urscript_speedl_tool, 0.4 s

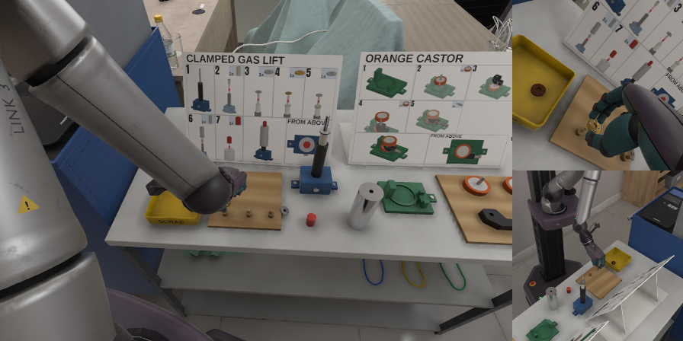R -93 532 372, 0 100 2, 7 -2 100, 18, tips 15 30 124, 24 62 125, 7 63 126, -10 40 61, -21 40 55. Camera 594, -3 75 66, 100 3 0

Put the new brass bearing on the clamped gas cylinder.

speedl(in_tool([-0.126, 0.067, -0.168, 0.00, 0.00, 0.00]), a=5)
rq_move(247)
set_thumb([0.000, 0.000, 0.000])
set_index([0.000, 0.000, 0.000])
set_middle([0.000, 0.000, 0.000])
set_ring([0.000, 0.000, -0.004])
set_little([0.000, 0.003, -0.005])
